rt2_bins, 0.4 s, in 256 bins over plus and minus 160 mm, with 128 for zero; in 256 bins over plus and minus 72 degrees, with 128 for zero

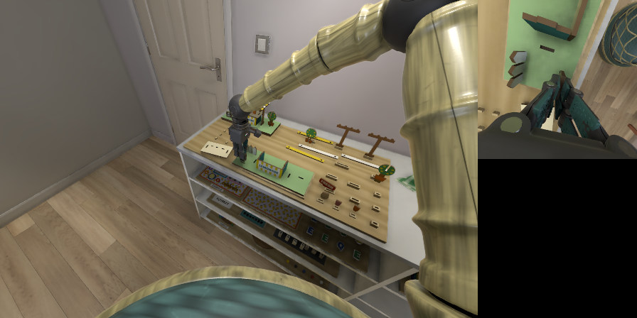R 731 97 81, 0 0 -100, -92 40 0, 5. Base. Head 9 44. Camera 132 12 631, 71 11 -69, 15 -99 0

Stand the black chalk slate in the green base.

0 127 127 121 128 128 128 255 128 128 128 128 128
